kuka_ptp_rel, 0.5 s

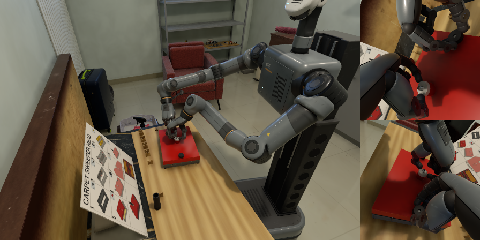R joints 37 47 -36 88 92 -76 -43, 558 -163 78, -20 4 -98, 22 97 0, 17, tips 17 28 123, 25 61 124, 6 62 124, -14 43 56. L joints 42 13 -60 90 7 -89 48, 562 -43 80, 2 31 -95, -96 26 7, 12, tips 16 -25 107, 25 -63 109, 6 -44 68, -13 -42 61. Torso joints 632. Base. Camera 633 766 748, -10 -82 -56, -99 13 -3

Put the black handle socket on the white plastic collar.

R: GRIP(2.1)
L: PTP_REL {A1 0.78, A2 -0.07, A3 1.14, A4 1.41, A5 0.65, A6 -1.98, A7 -0.83}
L: GRIP(21.7)
L: SET_thumb({thumb_x 0.8, thumb_y 4.9, thumb_z -0.1})
L: SET_index({index_x 1.1, index_y -9.6, index_z 0.1})
L: SET_middle({middle_x 0.0, middle_y 0.0, middle_z 5.2})
L: SET_ring({ring_x 0.2, ring_y 1.1, ring_z 4.6})
